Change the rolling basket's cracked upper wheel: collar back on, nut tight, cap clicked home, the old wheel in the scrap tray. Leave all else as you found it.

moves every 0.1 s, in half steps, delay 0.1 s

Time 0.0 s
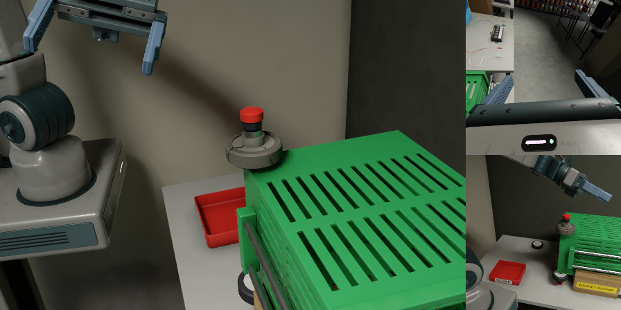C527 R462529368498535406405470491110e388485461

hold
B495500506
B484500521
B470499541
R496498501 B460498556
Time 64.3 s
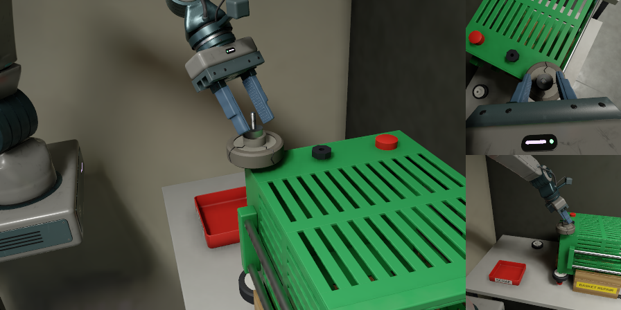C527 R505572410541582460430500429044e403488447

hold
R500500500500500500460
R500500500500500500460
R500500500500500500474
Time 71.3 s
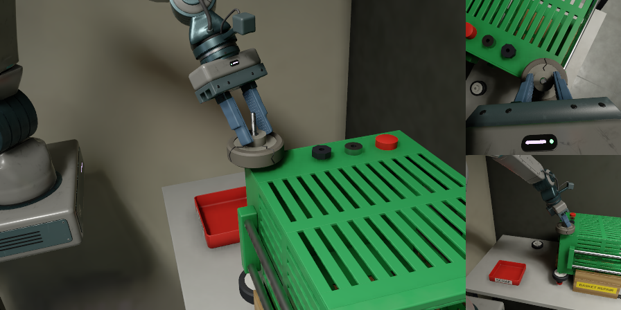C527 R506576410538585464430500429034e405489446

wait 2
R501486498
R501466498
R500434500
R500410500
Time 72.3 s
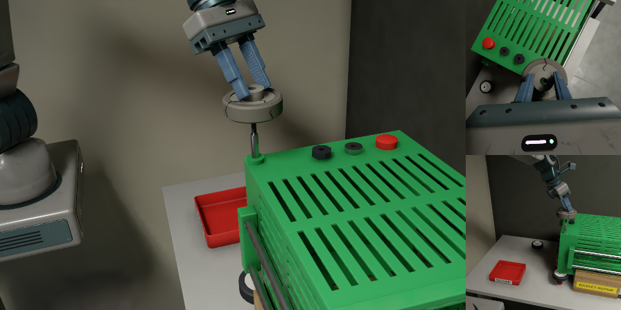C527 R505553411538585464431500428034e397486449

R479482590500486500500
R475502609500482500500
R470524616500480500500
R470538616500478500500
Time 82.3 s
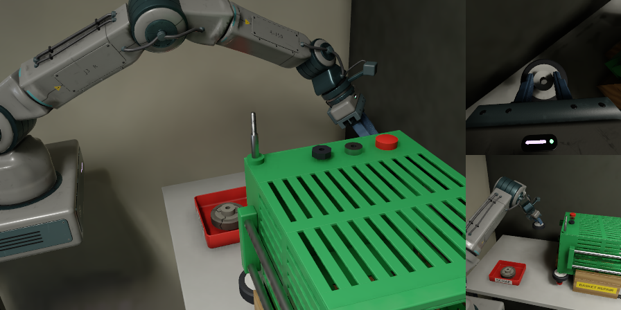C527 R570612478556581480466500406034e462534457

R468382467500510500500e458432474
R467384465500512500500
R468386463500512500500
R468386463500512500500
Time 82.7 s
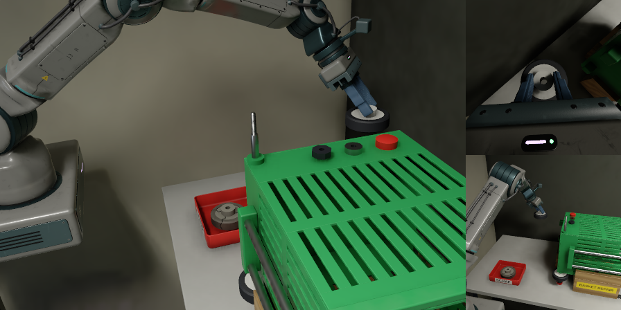C527 R564589471554580476459500409034e453520453

R466386462500512500500
R462388459500512500500
R456394453500512500500
R448400444500512500500
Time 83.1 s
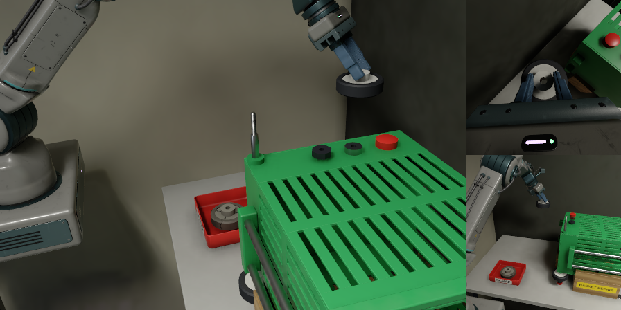C527 R556567463552580471452500412034e443510450

R438412435500514500500
R431426426500514500500
R424446420500514500500e425452473
R420462415499514502500e420454473
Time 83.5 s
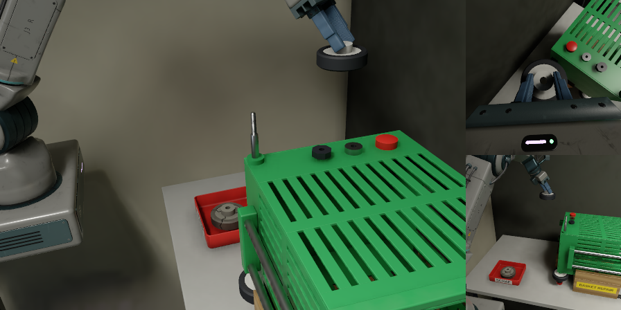C527 R543552449550580467444500417034e429500446

R415478409499514502500
R415488409500512500500
R413496408500512500500
R413500408499512502500
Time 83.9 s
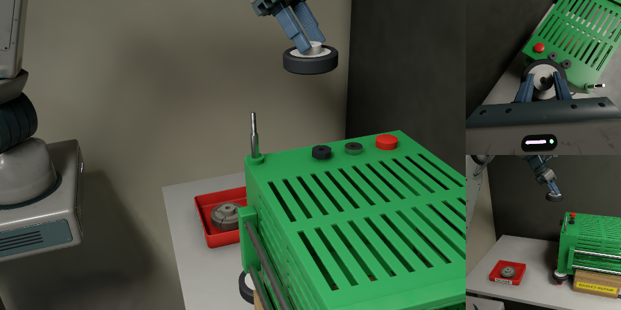C527 R526549431547580463437500422034e412491443

R413502408499512502500
R416504413500512500500
R427510425500510500500
R446518444500508500500
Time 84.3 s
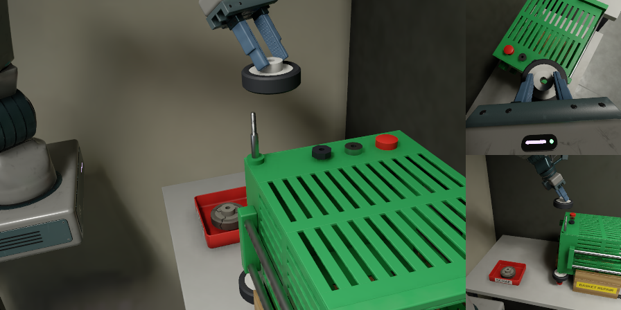C527 R509550414544580459431500427034e398487446

R470528468
R488532486
R497524497
hold
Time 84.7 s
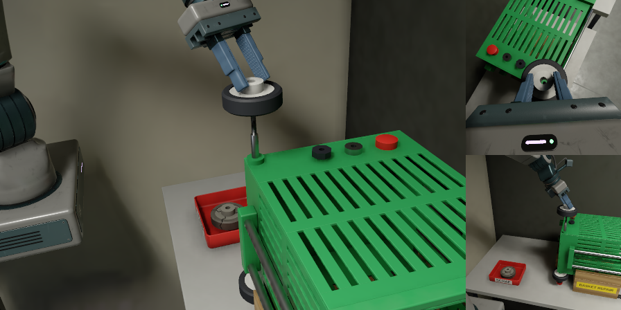C527 R505556410543580458430500429034e396486447

hold
hold
R499506502
R499514502
R497526501
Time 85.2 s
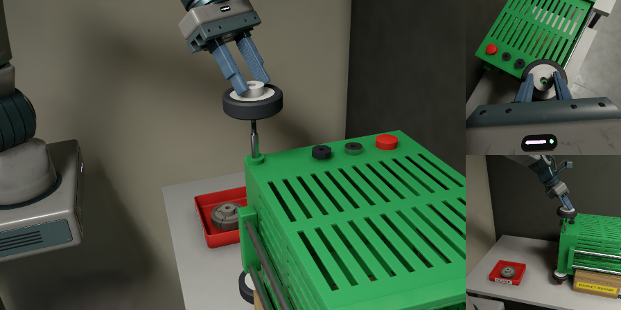C527 R505557410543580458430500429034e396486447

R500534500
R500540500
R500538500
R500532500
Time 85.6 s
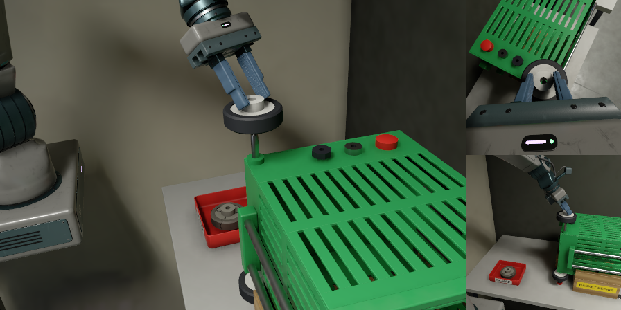C527 R505563410543580458430500429034e398487445

R500524500
R500512500
hold
hold
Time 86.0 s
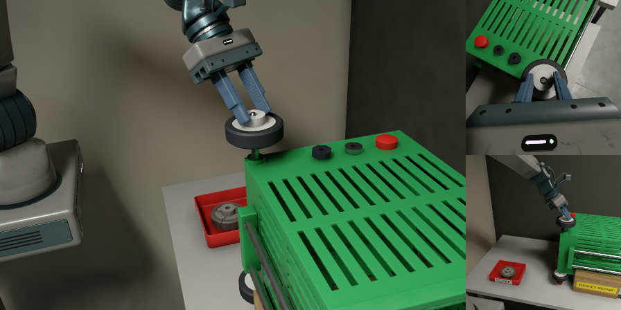C527 R505568410543580458430500429034e399487445

hold
R500500500
R500504500
R499514502
R500526500
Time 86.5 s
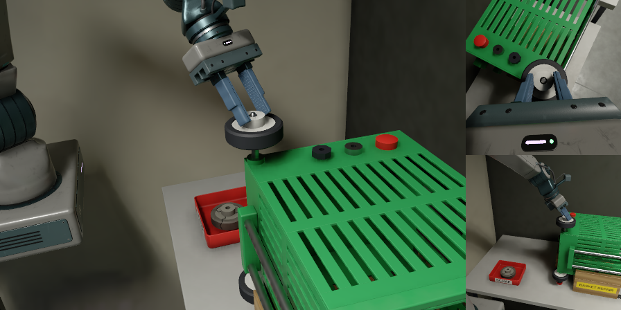C527 R505569410543580458430500429034e400487445

R500536500
R500536500
R498528499
R500514500500500500518
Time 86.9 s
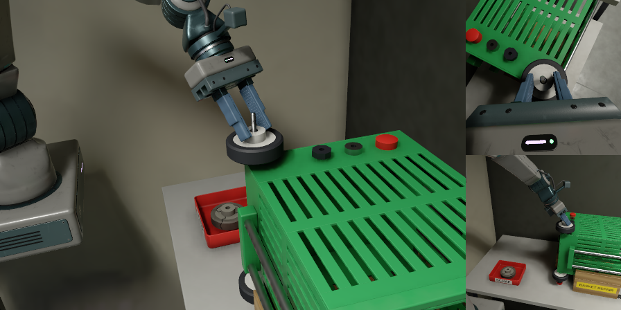C527 R505575410543580458430500429034e402488443

hold
hold
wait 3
R500488500
R500470500
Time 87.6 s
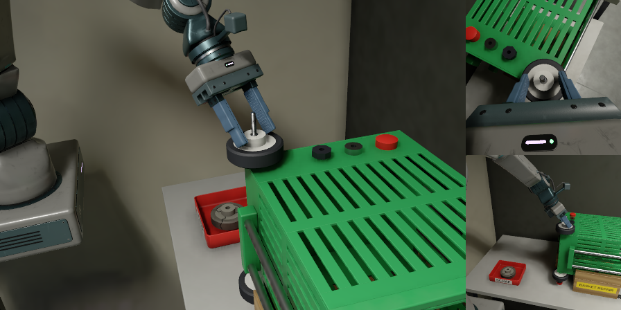C527 R505576410542580458430500429052e402488443

R500442500
R502424501500500500490
R510428501
R524448503500498500500
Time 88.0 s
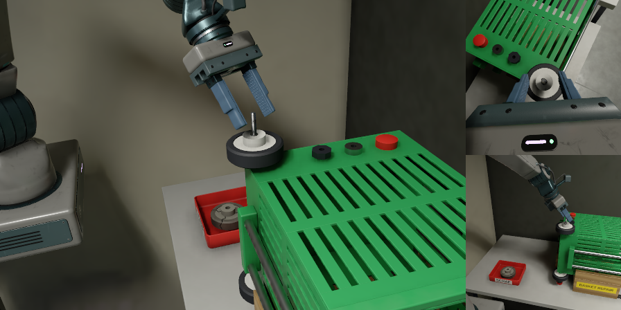C527 R505564410542580458430500429042e398487446

R553480504502496501500
R580504506501494503500e566524455
R602520508501492502500
R610524509502492501500
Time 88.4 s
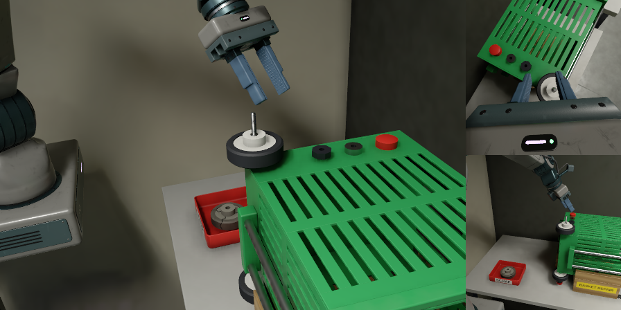C527 R517561411543581460432500427042e410491438

R612526511500492500500
R608532510500492500500
R588548506500494500500
R563558505500496500500
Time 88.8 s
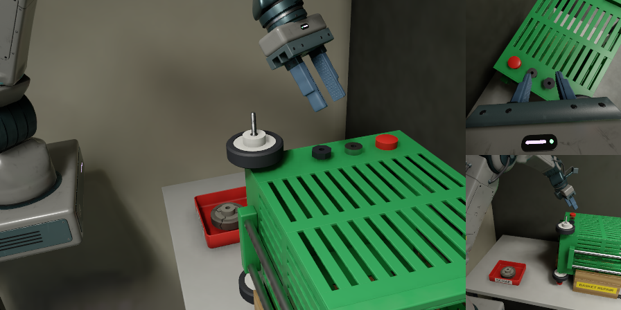C527 R539567413544582463436500423042e429502433

R532554504
R514540502501498498500
R502522501
hold
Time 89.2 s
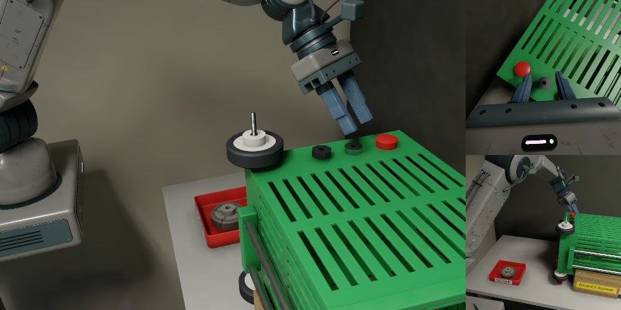C527 R545577413545582464437500422042e434506432

hold
hold
hold
R498506499
R497516501
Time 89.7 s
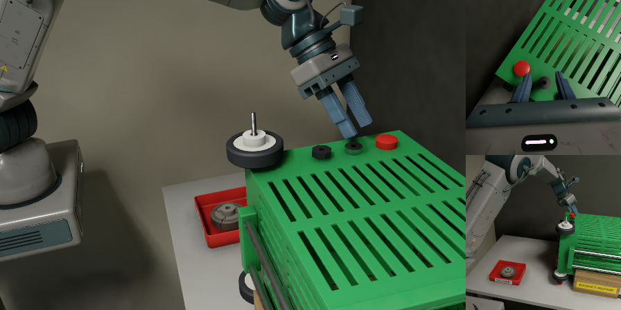C527 R545577413545582464437500422042e434506432

R498528501
R498532501
R500530500
R500522500
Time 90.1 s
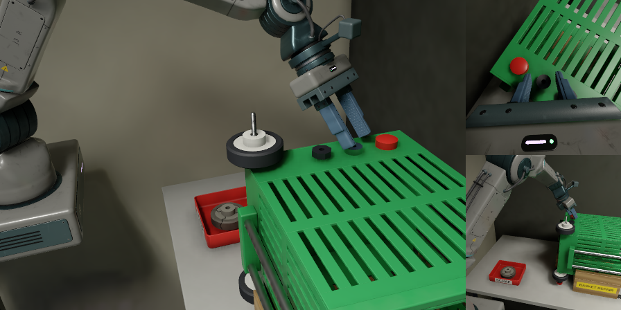C527 R545583413545582464437500422042e435507432

R500512500
hold
hold
R500500500500500500460
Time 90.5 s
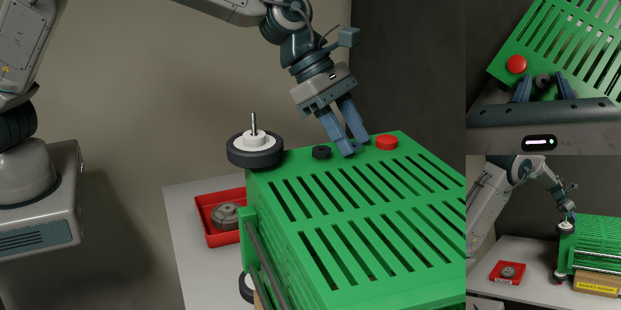C527 R545585414545582464437500422042e435507432

R500500500500500500460
R500500500500500500472
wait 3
R500486500
R498470499
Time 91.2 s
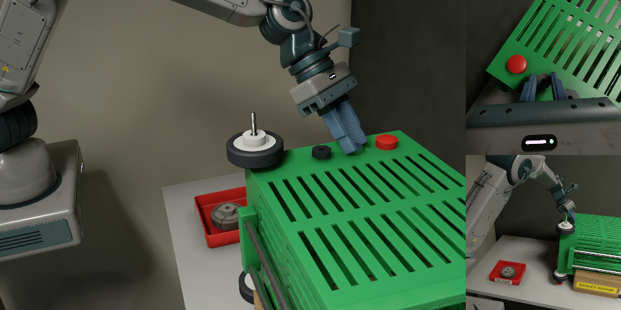C527 R545585414545582464437500422025e435507432

R488440498
R473422498500502500500
R447414496500504500500
R423424493500506500500
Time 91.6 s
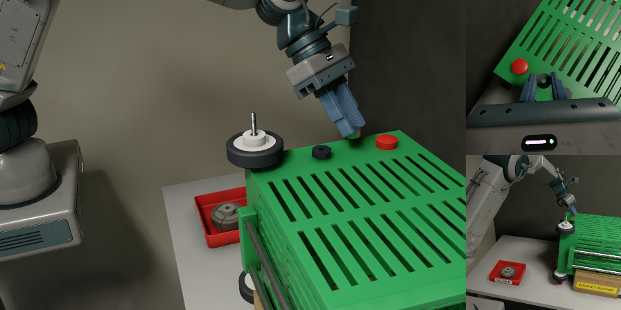C527 R541572413545582464437500423025e428501433

R402440491500508500500
R393454488499508502500
R391464487499508502500
R395470489501508503500
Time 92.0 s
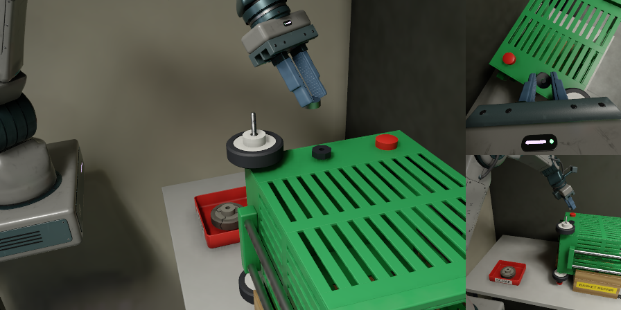C527 R522561411543582461433500426025e409491439

R413484492502506501500
R437500493500504500500
R466520496
R488528498499502502500
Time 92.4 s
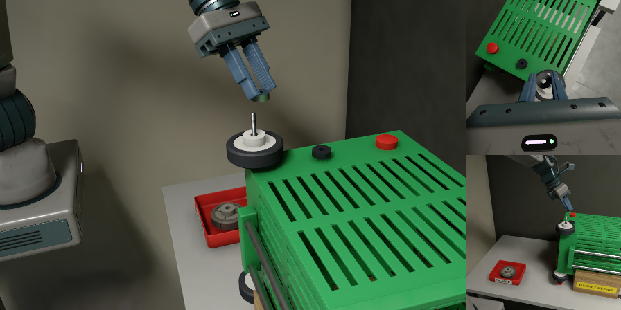C527 R506559410542582460431500428025e398487445

R498522499
hold
hold
hold
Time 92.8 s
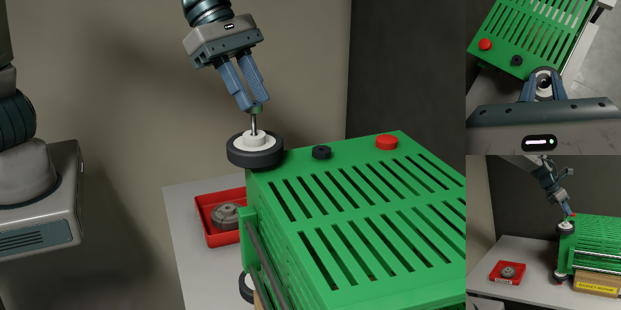C527 R506562410541582460430500429025e399487445

hold
R500504500
R497506501
R497510501
R499508502
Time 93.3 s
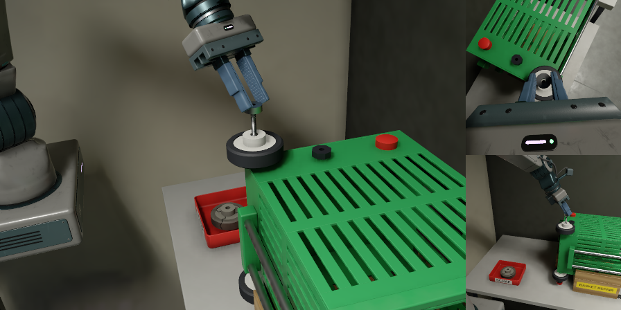C527 R505563410541582460430500428025e399487445

R500510500
R500508500
hold
hold
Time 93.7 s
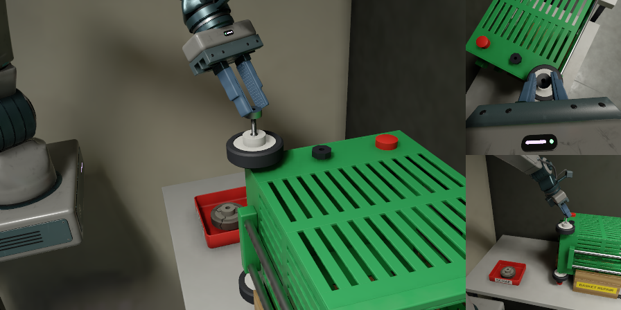C527 R505565410541582460430500429025e399487445

R500500500
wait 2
R500508500
R500518500
R500530500
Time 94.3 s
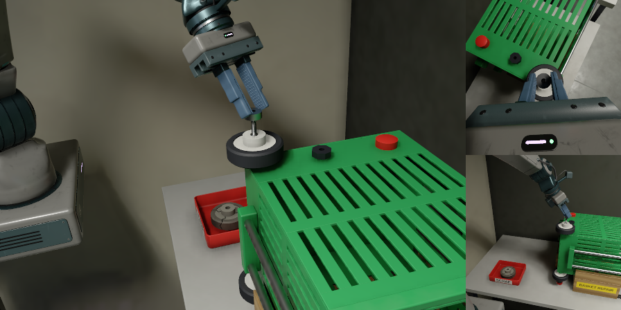C527 R505566410541582460430500428025e400487444

R500534500
R500530500
R500520500500500500517
hold
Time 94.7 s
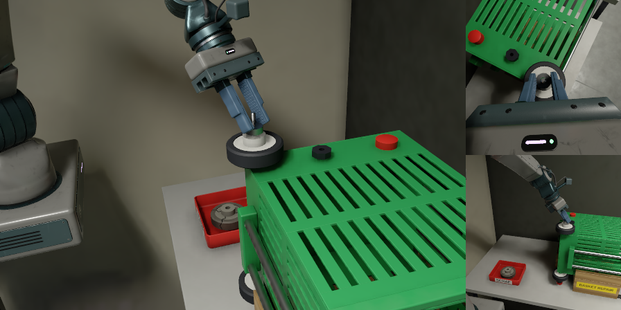C527 R505572410541582460430500429040e402488443

R500502500
hold
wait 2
R500486500
R500468500
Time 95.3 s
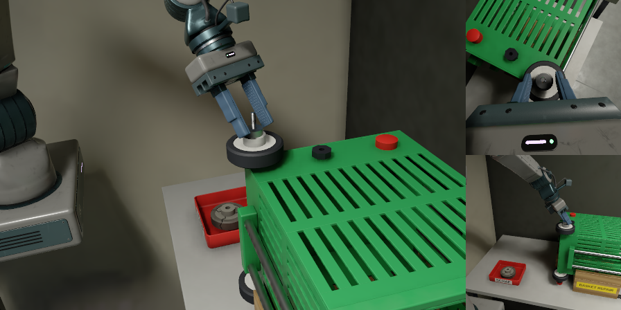C527 R505572410541582460430500429042e402488443

R500446500
R504436501504500501503
R519450500510504507500e512506481
R534474500518508516500
